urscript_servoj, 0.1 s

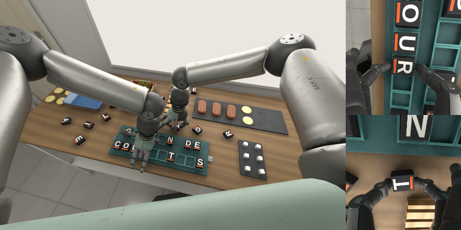R joints 94 21 -114 100 -64 0 89, 499 -74 25, 1 5 -100, 21 98 5, 35, tips 0 -28 145, 23 86 141, 0 25 146, -23 89 140. L joints 101 8 -121 117 -72 1 -5, 382 89 39, 0 23 -97, 94 -34 -8, 44, tips 0 32 144, 23 -82 143, 0 -30 147, -23 -86 142. Torso joints 773. Base. Camera 128 -10 640, 58 -8 -81, -13 -99 0
servoj([1.6387, 0.3724, -1.9949, 1.7367, -1.1112, -0.0072, 1.5594]) # right
rq_move(185) # right
set_thumb([0.000, -0.028, 0.145]) # right
set_index([0.023, 0.086, 0.141]) # right
set_middle([0.000, 0.025, 0.146]) # right
set_ring([-0.023, 0.089, 0.140]) # right
servoj([1.7644, 0.1386, -2.1087, 2.0357, -1.2520, 0.0122, -0.0895]) # left
rq_move(166) # left
set_thumb([0.000, 0.032, 0.144]) # left
set_index([0.023, -0.082, 0.143]) # left
set_middle([0.000, -0.030, 0.147]) # left
set_ring([-0.023, -0.086, 0.142]) # left
set_torso([0.773])
set_base([0.000, 0.000, 0.0000])

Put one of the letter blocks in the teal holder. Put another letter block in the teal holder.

servoj([1.6366, 0.3722, -1.9963, 1.7354, -1.1092, -0.0089, 1.5582]) # right
rq_move(215) # right
set_thumb([0.000, -0.018, 0.142]) # right
set_index([0.023, 0.082, 0.144]) # right
set_middle([0.000, 0.010, 0.142]) # right
servoj([1.8019, 0.1508, -2.1003, 2.0592, -1.2524, 0.0418, -0.0858]) # left
rq_move(136) # left
set_thumb([0.000, 0.039, 0.146]) # left
set_index([0.023, -0.095, 0.134]) # left
set_middle([0.000, -0.037, 0.147]) # left
set_ring([-0.023, -0.097, 0.134]) # left
set_torso([0.774])
set_base([0.000, 0.000, -0.0001])
